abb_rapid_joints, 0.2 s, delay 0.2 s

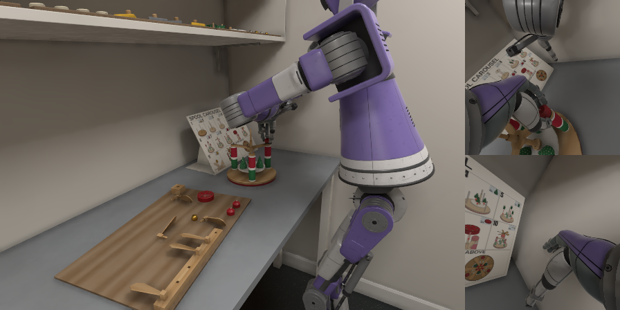R joints -63 132 30 108 25 -79 140, 490 -400 172, 27 -32 -91, 59 -69 42, 96, tips 15 -12 123, 21 106 124, 4 106 125, -13 107 122. L joints 76 7 -91 102 31 -70 62, 384 -166 158, 2 -3 -100, -79 61 -3, 29, tips 16 -25 124, 24 -69 125, 6 -69 126, -10 -42 58. Torso joints 520. Base. Camera -135 899 501, 53 -78 -33, -84 -54 -4
T_ROB_R: MoveAbsJ [-63.3,132.0,30.1,107.9,25.1,-79.1,140.4], vmax, fine, tool0;
T_ROB_R: g_MoveTo 96.0;
T_ROB_R: Set_thumb [14.9,-12.1,123.0];
T_ROB_R: Set_index [21.1,105.7,124.2];
T_ROB_R: Set_middle [4.0,106.3,125.3];
T_ROB_R: Set_ring [-12.5,106.7,121.6];
T_ROB_L: MoveAbsJ [76.0,7.4,-90.9,101.7,30.7,-70.4,62.4], vmax, fine, tool0;
T_ROB_L: g_MoveTo 29.3;
T_ROB_L: Set_thumb [15.6,-24.9,124.3];
T_ROB_L: Set_index [24.0,-69.0,125.4];
T_ROB_L: Set_middle [5.6,-69.4,125.5];
T_ROB_L: Set_ring [-10.1,-41.6,58.2];
Set_torso [520.4];
Set_base [0.0,0.0,0.0];

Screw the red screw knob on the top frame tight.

T_ROB_R: MoveAbsJ [-63.3,132.2,30.1,107.9,25.1,-79.2,140.4], vmax, fine, tool0;
T_ROB_R: Set_thumb [14.9,-12.0,123.1];
T_ROB_R: Set_index [21.1,105.6,124.2];
T_ROB_R: Set_ring [-12.6,106.7,121.6];
T_ROB_L: MoveAbsJ [71.0,-1.8,-88.3,97.2,21.1,-94.1,87.2], vmax, fine, tool0;
T_ROB_L: g_MoveTo 29.5;
T_ROB_L: Set_thumb [15.5,-24.2,124.3];
T_ROB_L: Set_middle [6.6,-69.4,125.5];
T_ROB_L: Set_ring [-10.1,-40.2,65.6];
Set_base [-0.1,0.2,0.0];
